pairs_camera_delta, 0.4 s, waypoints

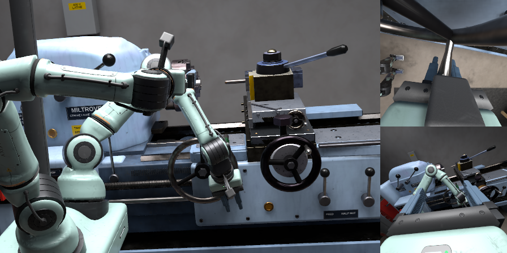R -46 -113 1149, 12 -22 97, 99 4 -12, 94. L 135 244 1600, 29 77 56, 96 -24 -16, 29. Camera 1510, -9 -96 -27

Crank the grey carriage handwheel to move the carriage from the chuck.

R: position x=-2 y=-1 z=+0 rotation rx=+0.0 ry=+0.0 rz=-0.2 | L: position x=-106 y=+45 z=+24 rotation rx=+0.6 ry=-3.1 rz=+9.7 grip=-5
